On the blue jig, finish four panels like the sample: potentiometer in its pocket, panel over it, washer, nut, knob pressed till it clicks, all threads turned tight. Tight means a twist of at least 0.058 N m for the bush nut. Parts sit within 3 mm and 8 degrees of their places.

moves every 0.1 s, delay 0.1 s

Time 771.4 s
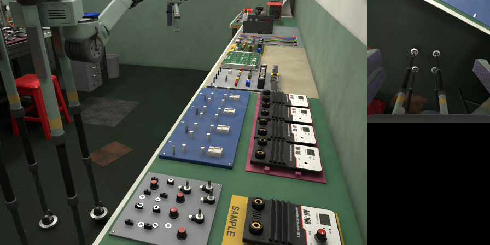C526 R492549542500600500514500401120e443521610

hold
B503499496
B510497484
B519493468
B528490453
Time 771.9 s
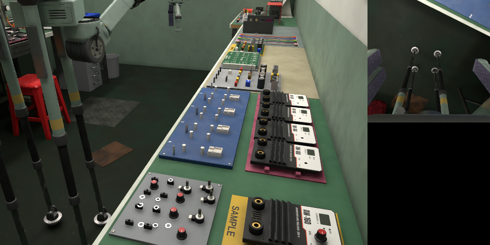C526 R496548535500600500510500401120e450521605

B536487441
B541485433
B543484430
B541484432
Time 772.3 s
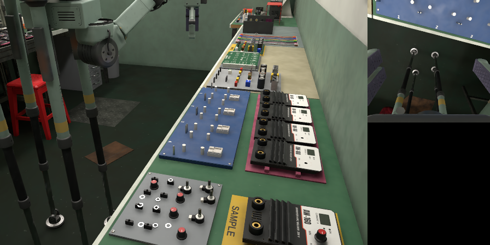C526 R511549503500600500491500400120e479521581

B538485437
B533487444
B526491456
B517494471
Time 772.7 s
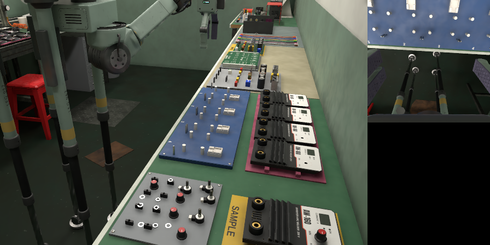C526 R519549473500600500475500403120e499521555

hold
hold
hold
hold
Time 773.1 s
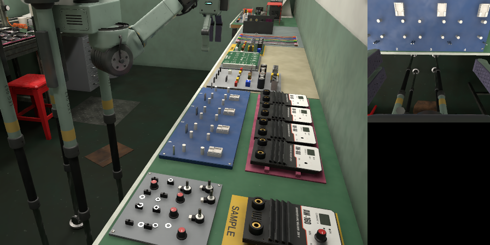C526 R519548470500600500473500404120e501521552

hold
hold
hold
R494504486
R488508471
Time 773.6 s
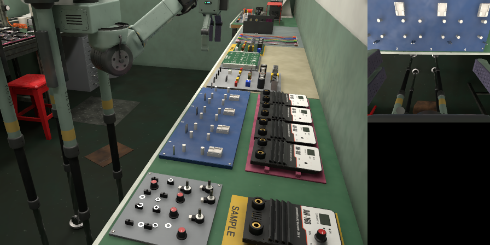C526 R519549470500600500473500404120e502521551

R482512458e518496469
R480513454e523501463
R478514450e527507455
R478513450e524508453
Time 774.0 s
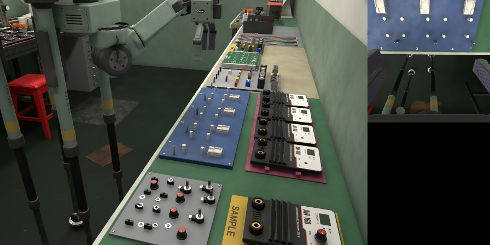C526 R512554452500600501473501404120e511520535

R479514450e519504451
R479514450e518508449
R479514450e514507448
R478514449
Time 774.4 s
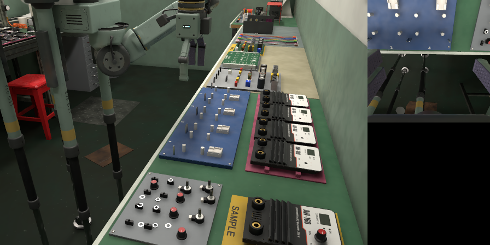C526 R501560428500600501473501404120e518523514

R479513450e505506448
R479513451e505514446
R479514450
R479514449499501500500
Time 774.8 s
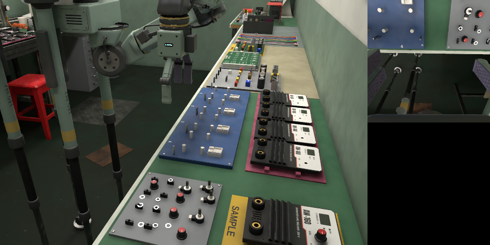C526 R493565410500600501473501404120e519526491

R479514450
R479514451
R481513453
R482511457
